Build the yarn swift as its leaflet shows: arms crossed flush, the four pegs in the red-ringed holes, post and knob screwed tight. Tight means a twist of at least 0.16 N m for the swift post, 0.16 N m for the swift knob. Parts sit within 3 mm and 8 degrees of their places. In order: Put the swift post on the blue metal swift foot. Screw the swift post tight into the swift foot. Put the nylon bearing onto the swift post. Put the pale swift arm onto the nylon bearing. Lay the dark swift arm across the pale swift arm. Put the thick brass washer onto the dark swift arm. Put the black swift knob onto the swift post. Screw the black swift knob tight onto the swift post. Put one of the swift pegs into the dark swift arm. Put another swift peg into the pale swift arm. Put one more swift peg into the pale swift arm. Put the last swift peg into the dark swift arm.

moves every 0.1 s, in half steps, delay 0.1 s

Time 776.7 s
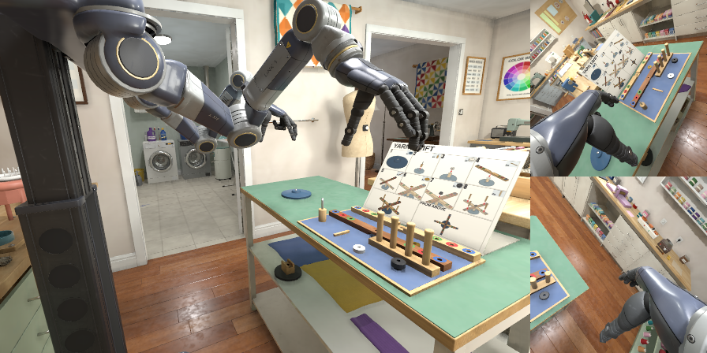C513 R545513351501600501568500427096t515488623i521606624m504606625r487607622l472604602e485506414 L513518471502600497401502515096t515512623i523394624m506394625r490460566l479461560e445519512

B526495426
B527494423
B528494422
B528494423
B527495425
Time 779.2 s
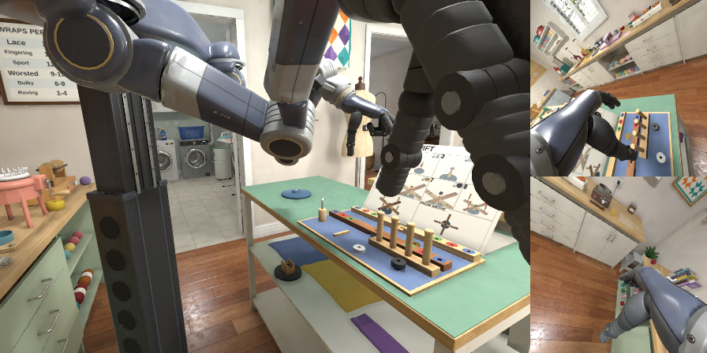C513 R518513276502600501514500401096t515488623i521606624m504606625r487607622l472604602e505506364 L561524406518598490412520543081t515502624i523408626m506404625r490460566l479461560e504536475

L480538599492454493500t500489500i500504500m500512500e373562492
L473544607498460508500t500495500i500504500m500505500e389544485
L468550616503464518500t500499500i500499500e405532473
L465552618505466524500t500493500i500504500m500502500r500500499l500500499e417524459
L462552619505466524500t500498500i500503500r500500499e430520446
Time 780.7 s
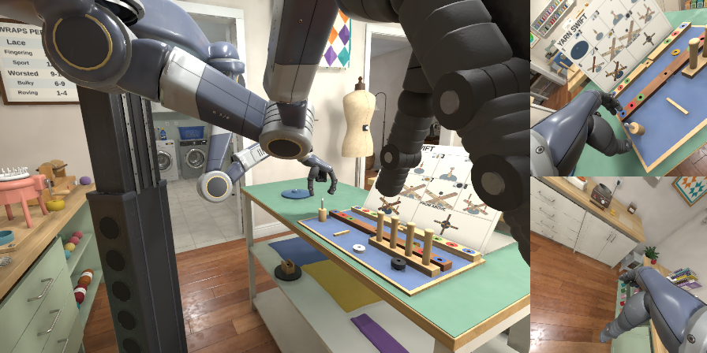C513 R518513276502600500514500401096t515488623i521606624m504606625r487607622l472604602e505506364 L545566464500600500403500477056t515489625i524418626m506418625r490460567l479461560e457548428

hold
hold
L496498500
hold
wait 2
L500518500t500493500i500507500m500508500
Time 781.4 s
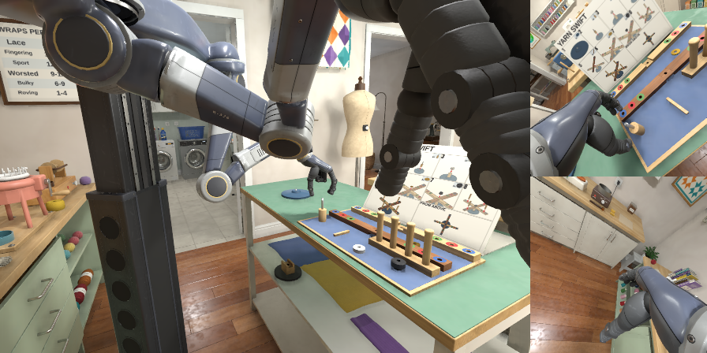C513 R518513276502600500514500401096t515488623i521606624m504606625r487607622l472604602e505506364 L544566464500600500403500477056t515489625i524418626m506418625r490460567l479461560e457548428

L503538502502500501500t500488500i500512500m500512500
L504548500t500488500i500512500m500512500
L502550501t500489500i500513500m500512500
L500550500t500490500i500506500m500505500
L497548501t500496500i500506500m500505500
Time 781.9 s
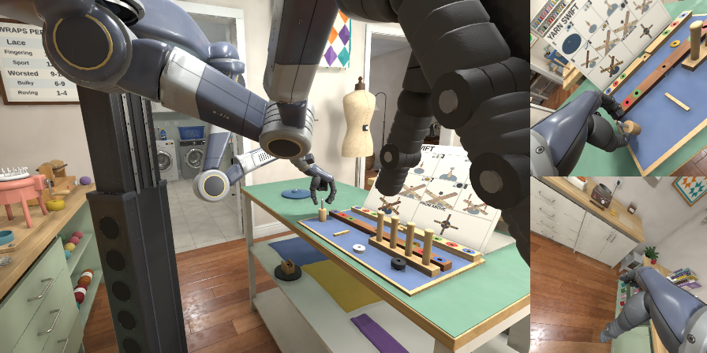C513 R518513276502600501514500401096t515488623i521606624m504606625r487607622l472604602e505506364 L545577464500600500403500477026t515475625i524434626m506433626r490460567l479461560e455546423

L497540501t500498500i500502500m500501500
L498532499t500495498i499505499m500504499r500500499l500500499e500494488
L497518501t501490497i499506498m500505498r500500497l500500497e502496492
Lt501490497i499506498l501500497e502500497
Lt501488497i499507498m500506498r500500497
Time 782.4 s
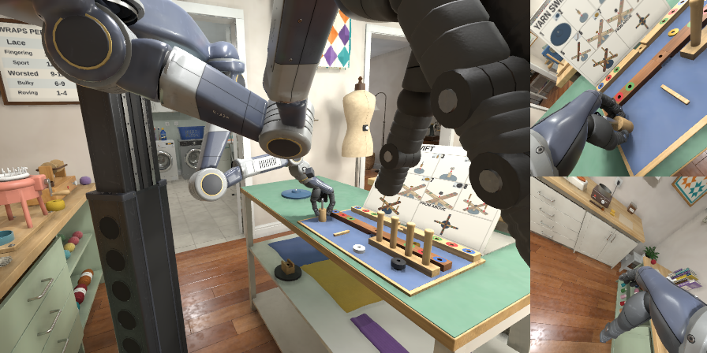C513 R518513276502600501514500401096t515488623i521606624m504606625r487607622l472604602e505506364 L545585464500600500403500477021t515472624i524436626m506435625r490460565l479461558e454545421

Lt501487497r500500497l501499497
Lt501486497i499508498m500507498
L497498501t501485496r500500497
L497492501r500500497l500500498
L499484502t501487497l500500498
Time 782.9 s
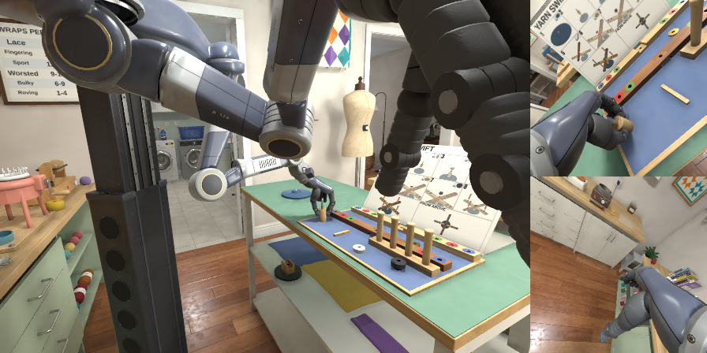C513 R518513276502600501514500401096t515488623i521606624m504606625r487607622l472604602e506506364 L545585464500600501403500477020t515472624i524437626m506436626r490460561l479460555e454545421

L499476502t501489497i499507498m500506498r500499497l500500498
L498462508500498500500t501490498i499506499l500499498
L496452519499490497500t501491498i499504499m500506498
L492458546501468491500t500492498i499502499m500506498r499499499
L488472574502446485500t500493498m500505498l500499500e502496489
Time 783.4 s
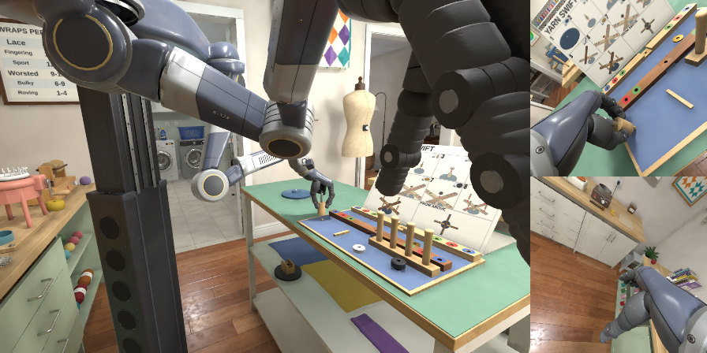C513 R518513276502600500514500401096t515488623i521606624m504606625r487607622l472604602e505506364 L545576467502600501404502471020t516472625i524439625m506435626r491459557l479459552e455546423

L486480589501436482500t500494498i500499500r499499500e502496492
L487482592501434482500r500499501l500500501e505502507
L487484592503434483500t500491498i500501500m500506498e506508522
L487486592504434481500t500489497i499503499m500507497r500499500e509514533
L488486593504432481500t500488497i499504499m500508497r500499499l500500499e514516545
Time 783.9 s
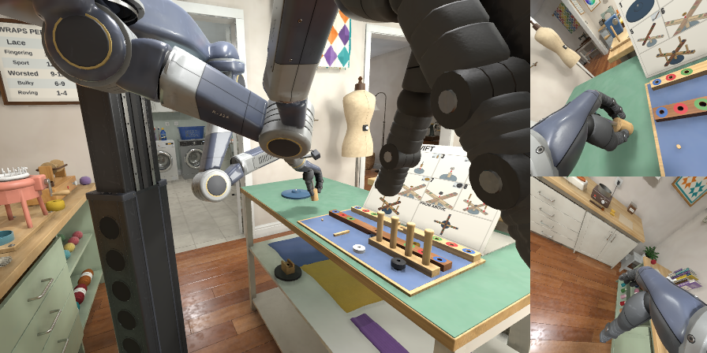C513 R518513276502600501514500401096t515488623i521606624m504606625r487607622l472604602e505506364 L542571491515599507439515422020t516472624i524439625m506435626r490458558l478459552e457547426

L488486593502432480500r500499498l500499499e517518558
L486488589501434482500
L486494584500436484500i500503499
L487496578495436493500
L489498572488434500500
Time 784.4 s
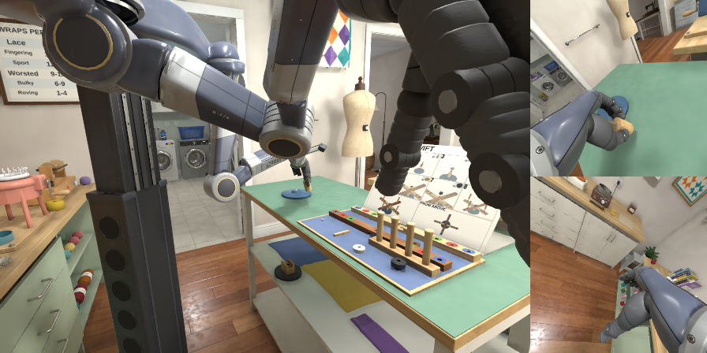C513 R518513276502600501514500401096t515488623i521606624m504606625r487607622l472604602e505506364 L539569516522595520499521402019t516472624i524439625m506435626r490457556l478458551e463551447

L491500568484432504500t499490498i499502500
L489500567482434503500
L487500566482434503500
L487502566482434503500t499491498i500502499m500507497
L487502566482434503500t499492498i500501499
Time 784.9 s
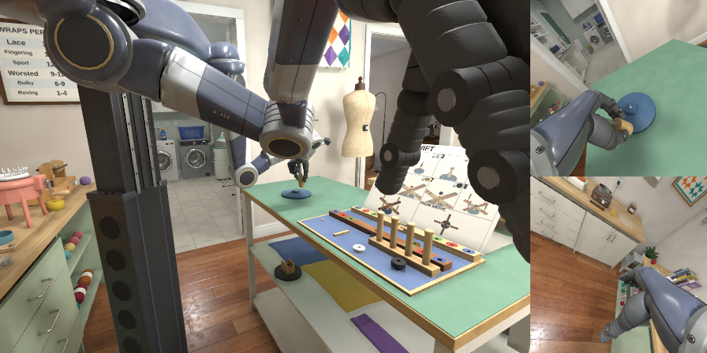C513 R519512277502600500514500401096t515488623i521606624m504606625r487607622l472604602e505506364 L536569535508599515557508418020t515472624i523439625m506435626r490457556l478458551e480544478

L485504565482434503500t499493499i500500499m500506498
L486506561482436503500i500500501r500501501
L487512555485440503500t500491498m500507497l501501501
L490522538490460501500t500492498i500501500
L492532518495484501500t499494498i500500499m499506497
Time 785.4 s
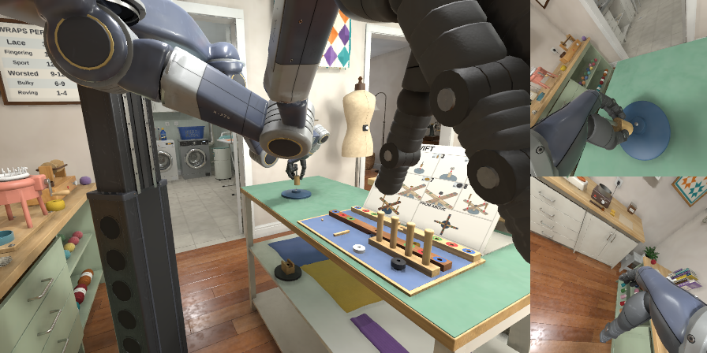C513 R519512277502600500514500401096t515488623i521606624m504606625r487607622l472604602e505506364 L533572551500600501593501463020t515472625i524439626m507435626r490458557l478459552e498529492

L495524504t499496499m499505499r500500501l500500501
L496508500r500501502l500500502
Lt500492498i499503499m500505498
Lt500490497i499504499m500506497r500500499l501500500
Lt500490498l500500498
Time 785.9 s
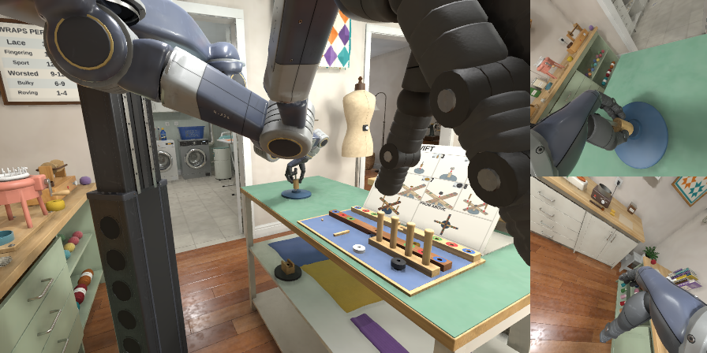C513 R518513276502600500514500401096t515488623i521606624m504606625r487607622l472604602e505506364 L533577552499600499594500466020t515472625i524439625m506435626r490459559l478459554e499528493

L497500501502500501500t500490498m500507498l500499498
L498502503t500488497i500504499m500508497r500499498
L498504503502500501500
L497508501t500490497i499503499m500507497l500500499
L497510498t500491498
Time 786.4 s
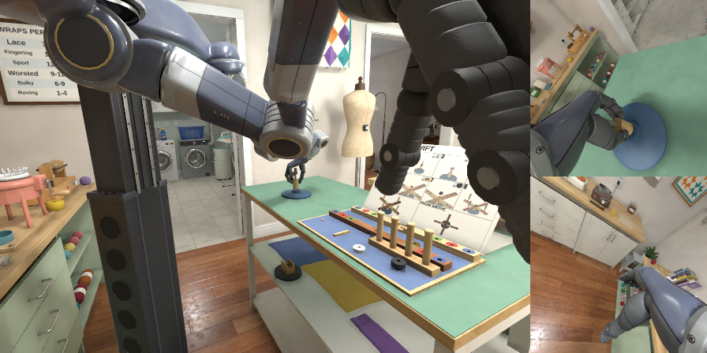C513 R519512276502600500514500401096t515488623i521606624m504606625r487607622l472604602e505506364 L533578553498600501594502466019t515472624i524440625m506435625r490457556l478458552e499528493

L497508498t499492498i499502500
Lt499490498
Lt499489497m500506498
hold
Lt499490498i500502499m500505499
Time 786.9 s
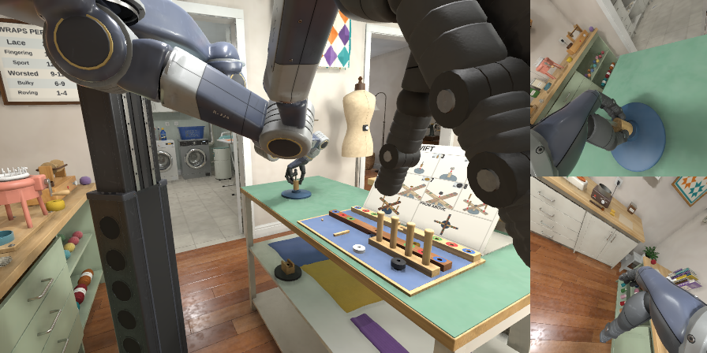C513 R518513276502600500514500401096t515488623i521606624m504606625r487607622l472604602e505506364 L533579554499600501594502466019t515473624i523440625m506436625r490457556l478458551e500528493

hold
L495502497500506500500e489504503
L495500497500516500500
L495500497500536500500t499491498
L495500497500556500500t499492498
L497500498500576500500i500501500
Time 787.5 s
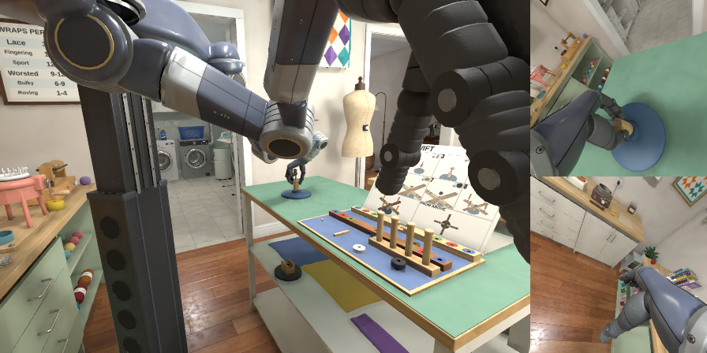C513 R519513277502600500514500401096t515488623i521606624m504606625r487607622l472604602e505506364 L533579553499600501586502448020t516473625i524440625m506436625r490457556l478458551e492533491

L498502496499592502500t498492498m500504499r499500501l501500501
L496502495499600502500
L496502495500600500500e418540458
L496502495500600500500t497493498e435534449
L496502495500602500500r500500501l500501501
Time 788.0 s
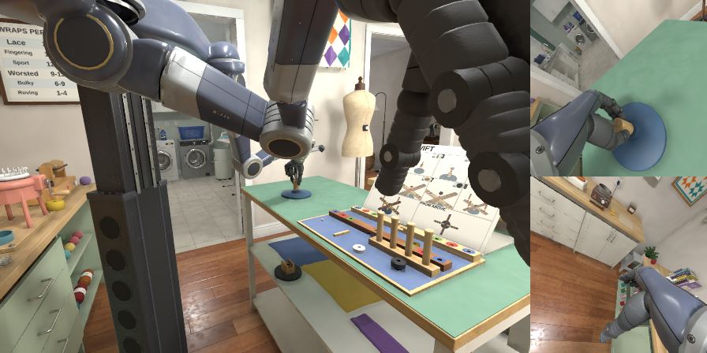C513 R518513276502600500514500401096t515488623i521606624m504606625r487607622l472604602e505506364 L534579553500600501516501401020t517473625i524440625m506436625r489457557l478458552e473544480

L495502497501602498500
L493500496501600498500t497492498
L492500498501598498500t497491498i499502499
L494500499500596500500t497491498i499503499m500506498r500500499l501499499
L493500500500596500500e500484537
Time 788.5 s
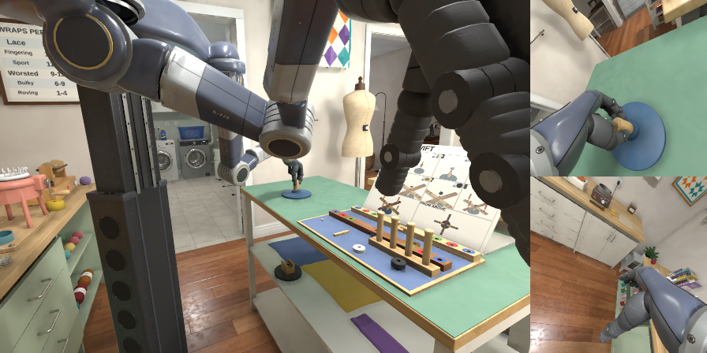C513 R518513276502600500514500401096t515488623i521606624m504606625r487607622l472604602e505506364 L534579552501600501431501428020t516472624i524439625m506435626r490457558l478459553e464545478

L492500502501596498500t497491498r500500498e525482540
L492500502501598498500l500500499e544474548
L492500502500600500500e557462561
L494500503498600499500e558448572
L496500502499600497500
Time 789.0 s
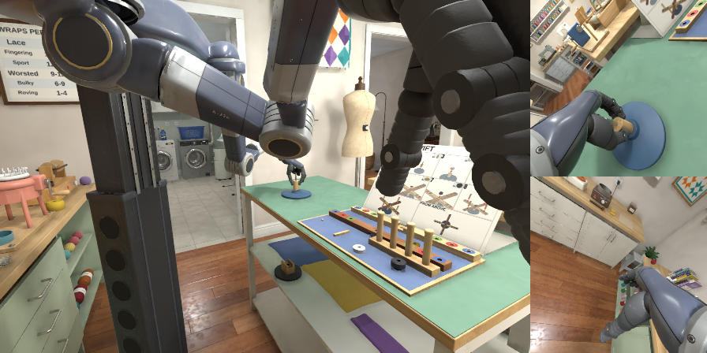C513 R519513276502600501514500401096t515488623i521606624m504606625r487607622l472604602e505506364 L533579551501600500401501510020t517472624i524439625m507435626r490458556l478458551e475537492

L496496502501572498500
L496492502500532500500t496492498
L497490501
Lt496493498
Li500503499m499506498
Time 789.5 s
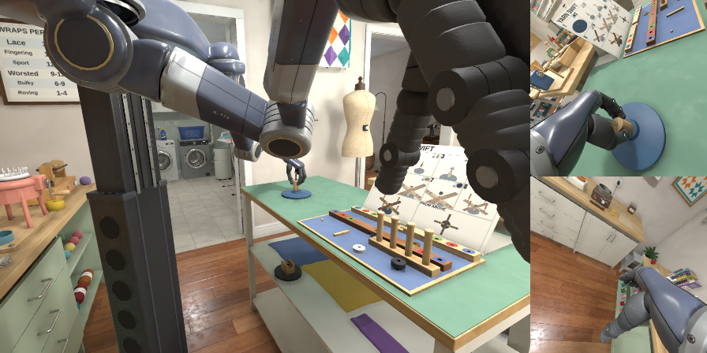C513 R519512277502600500514500401096t515488623i521606624m504606625r487607622l472604602e506506364 L532578551501600498413501550020t516472624i524439625m507435626r490458556l478459551e478530500

Lt498494498r500500501l501500501
L499494502t498494499i500502499m499505498l500500501
L500502504503496499500t499497500i500501500m500502499
L501510505503490499500t500501500i500499500m501500500r500500499l500500499
L501512505502468501500t500502500i499498500m501498500l500500499
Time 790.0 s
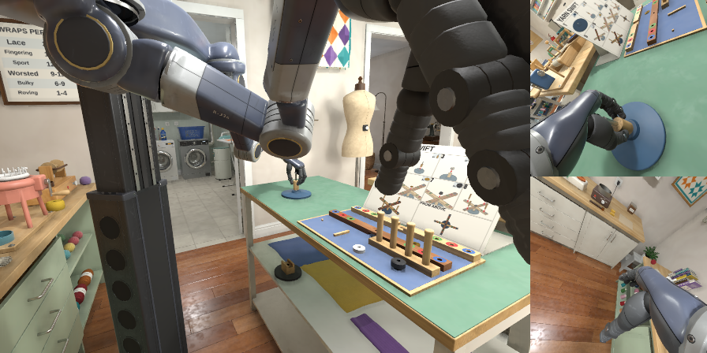C513 R518513276502600501514500401096t515488623i521606624m504606625r487607622l472604602e506506364 L533579552501600499412501547022t515473625i525438625m506435626r490458557l478459552e478530500

L500508504502442501500t500503500i499497500m500497500
L497502501502422501500t500503500i499497500m500495500
L497498498500410500500t500503500i500494500r500501502l500500501
L497498498500404500500t500501500i500494500r500502506l501502505
L498498496500402500500i500496500l501501504
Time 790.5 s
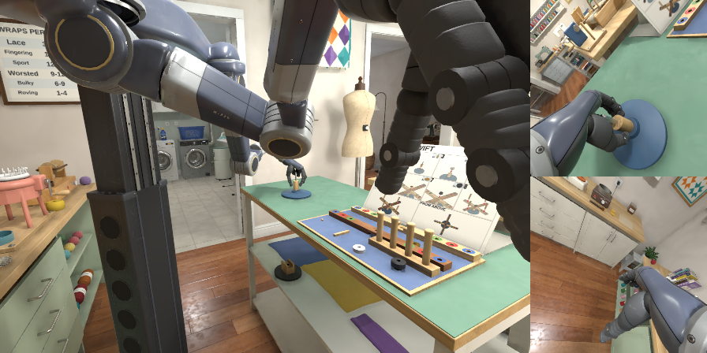C513 R518512276502600500514500401096t515488623i521606624m504606625r487607622l472604602e506506364 L533581553500600500403500476032t515477625i524431626m507429626r490459558l478459553e475544482

L499498497500400500500i500499500l501502504
L500498500500400500500i500501500r500500502l501502503
L500498500502402501500m500501500r500500502l501501503
L499500497502406501500r500500502
L499500497502406501500r500500502
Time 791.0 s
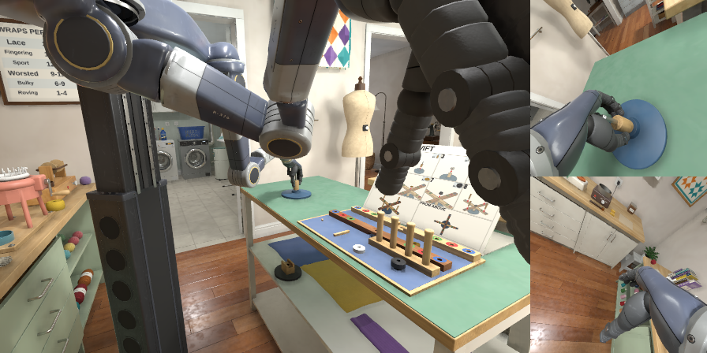C513 R519512276502600500514500401096t515488623i521606624m504606625r487607622l472604602e505506364 L533580552500600500460500408032t515477625i524430626m507430626r490460564l479461558e477549468

L500498500500402500500r500500502l500500501
L500498500500400500500l500500501e545482530
L500500500499400502500
L498498499499400502500
L499498497499400502500
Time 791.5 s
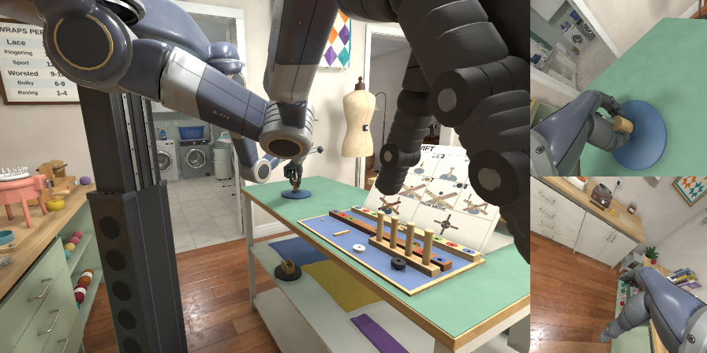C513 R519512276502600500514500401096t515488623i521606624m504606625r487607622l472604602e505506364 L533581553501600500550500413032t515477625i524430626m507430626r490460566l479461559e489543474

L499498497499400502500
L499496497499402502500
L499496497499428502500
L498496496499468502500
hold
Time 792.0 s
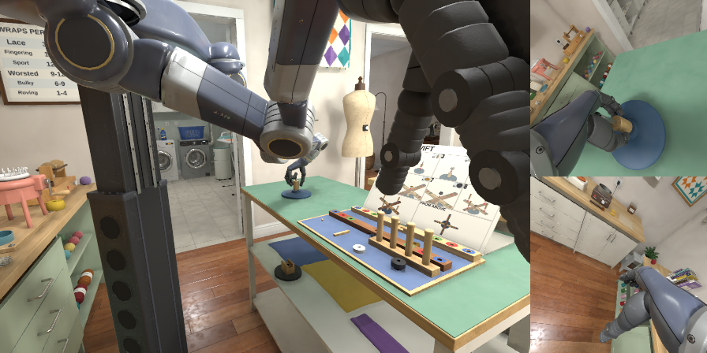C513 R519512277502600500514500401096t515488623i521606624m504606625r487607622l472604602e505506364 L533581552500600501594501466032t515477625i524430626m507430626r490460566l479461559e506530484

hold
hold
hold
Lt500494500i500506500m500506500
L497498501500504500500
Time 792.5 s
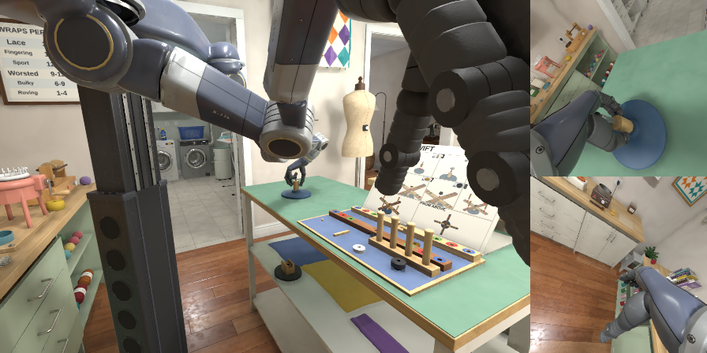C513 R518513276502600500514500401096t515488623i521606624m504606625r487607622l472604602e505506364 L533580552499600500594501466029t515476625i524431626m507431626r490460566l479461559e506530484

L497498501500506500500t500494500i500506500m500506500
L497498498500512500500t500495498i500502499m500503498
L498498499500528500500t501487496i499504498m499505497r500500498l500499498
L498498499500548500500t501484495i499506498m499507497r500500497l501500497
L498496499501574498500i499507498l501499497
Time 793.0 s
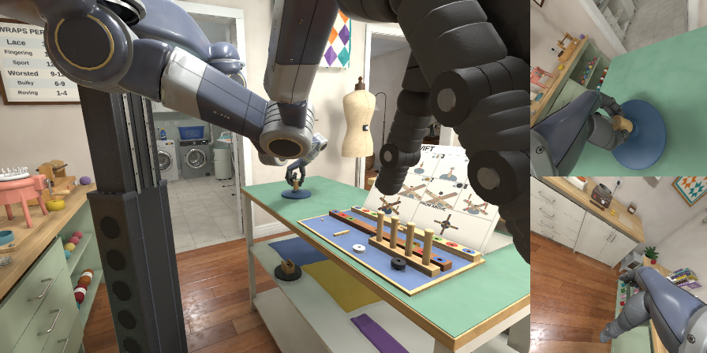C513 R519513276502600500514500401096t515488623i521606624m504606625r487607622l472604602e505506364 L533581552499600500584501446021t516472624i524436625m506435625r490460564l479461558e501535481

L496496500501592498500t500482495i499508498m500509497r500500497l501499497
L496496500500600500500r500500497e420548459
L497498498500602500500l500500498
L497498498500602500500t500483495m500508497r500500497l500500498
L496498500500600500500t499484495i499507498m500507497l500500498
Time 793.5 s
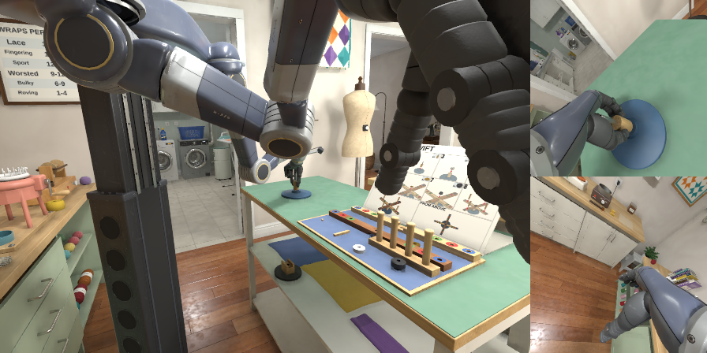C513 R518512276502600500514500401096t515488623i521606624m504606625r487607622l472604602e505506364 L533581552499600500508500400020t516471624i524436625m506436625r490460560l479460554e482547470

L497498501501598498500t499486496i499506498r500499497l500499498
L497498501499598497500t499487496m500506497
L497496501499596497500i499505499m500506498l500499499
L497496501501596498500r500499499l500499499e485490538
L497498501500598500500i499506498
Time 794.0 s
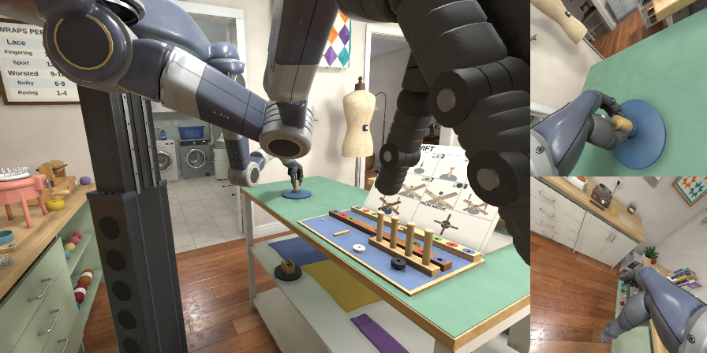C513 R518512276502600500514500401096t515488623i521606624m504606625r487607622l472604602e505506364 L533581552499600500426500433021t516472624i524436625m506436625r490459557l478459552e475548471

L497498501498602499500i499506498r500499499
L497496501498602499500
L497496501498602499500
L497496501498602499500t499486496m500507497r499499499
L497496501497600498500
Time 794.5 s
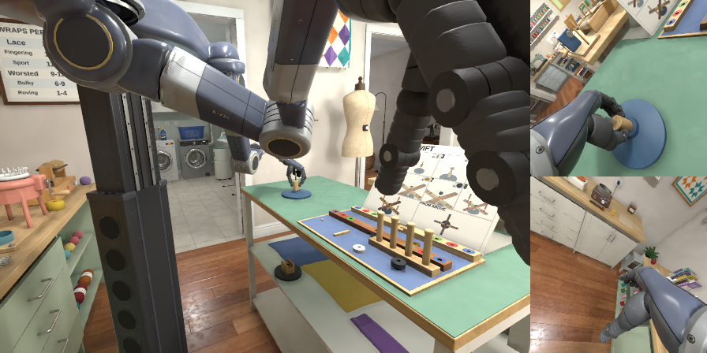C513 R518513276502600500514500401096t515488623i521606624m504606625r487607622l472604602e505506364 L533581552500600501402499521021t516472624i524436625m506436625r490458556l478458551e477537492

L497496501497568498500t498485496
L497494501498526499500
L498494499
hold
Lt498488497m500506498
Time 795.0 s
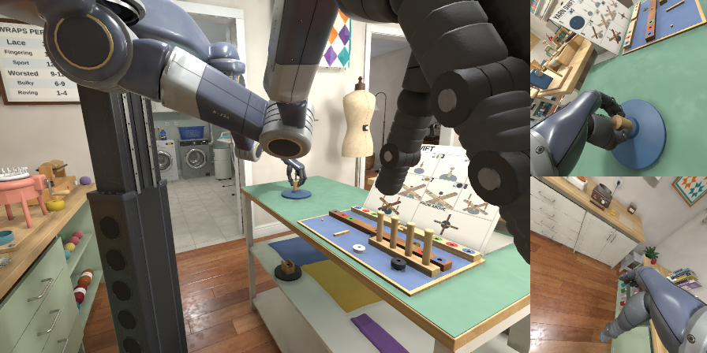C513 R518513276502600500514500401096t515488623i521606624m504606625r487607622l472604602e505506364 L533581552500600500413500549020t516471624i524436625m506436625r490457556l478458551e479530500

L500496500500496500500t500495499i500502499m500503499
L500498500500488500500t500501500i500499500m500499500
L498498499500466500500t500502500i500498500m500498500
L498498499500442500500t500503500i500497500m500497500
L498500499500420500500t500503500i500496500m500496500
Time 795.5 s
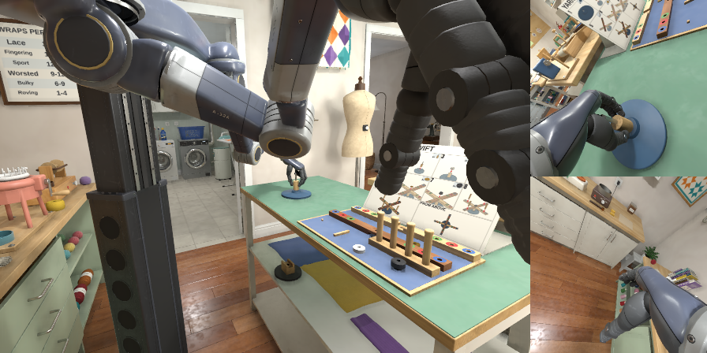C513 R518512277502600500514500401096t515488623i521606624m504606625r487607622l472604602e505506364 L533581552500600500404500526026t516474625i524434625m506433625r490457556l478458551e477535494

L497500498498408499500i500498500
L498498496500402500500i500498500r500501502l500501502
L498498496500402500500r500501504l501502503e488538424
L498498499500402500500r501503505l501502505
L498498499500402500500r500501506l500501503
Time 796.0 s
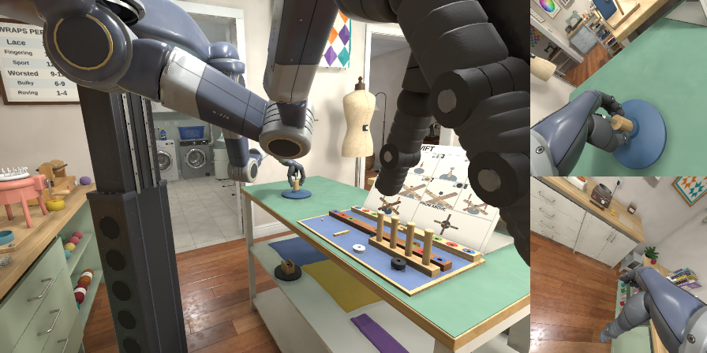C513 R518513276502600500514500401096t515488623i521606624m504606625r487607622l472604602e505506364 L533581552500600500419500441031t516476625i524431625m506430625r490459560l479460554e474547473

L498498499500402500500t499500500r500500504l500500502
L498500499500404500500r500500504l500500502
L500500500502404501500r500500502
L500500500501402503500r500500502
L498498499499400502500l501500502
